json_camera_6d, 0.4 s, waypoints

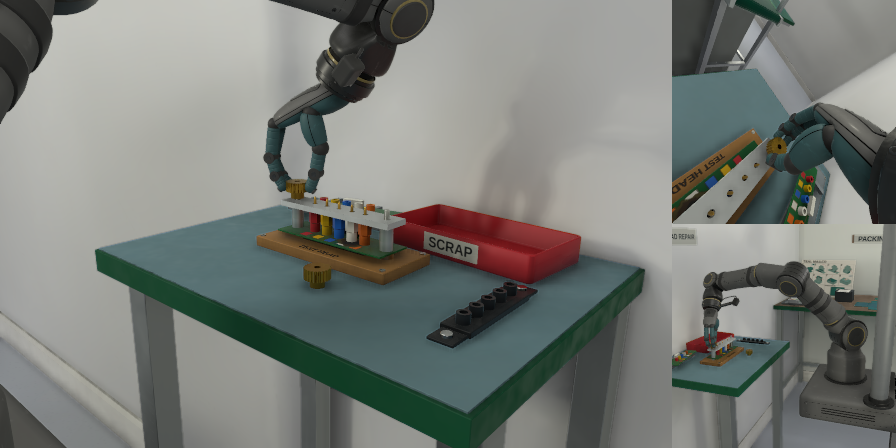R -44 -48 660, 0 96 27, -88 -13 46, 20, tips 13 22 105, 20 55 105, 5 55 105. Base. Camera 206, 0 -96 -27
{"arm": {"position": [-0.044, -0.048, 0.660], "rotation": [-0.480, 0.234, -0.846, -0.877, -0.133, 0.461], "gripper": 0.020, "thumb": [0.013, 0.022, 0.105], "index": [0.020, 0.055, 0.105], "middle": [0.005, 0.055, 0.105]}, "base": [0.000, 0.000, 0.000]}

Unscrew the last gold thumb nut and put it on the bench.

{"arm": {"position": [-0.044, -0.049, 0.659], "rotation": [-0.956, 0.071, -0.285, -0.294, -0.257, 0.921], "gripper": 0.026, "thumb": [0.012, 0.020, 0.105], "index": [0.020, 0.057, 0.105], "middle": [0.005, 0.059, 0.105]}, "base": [0.000, 0.000, 0.000]}
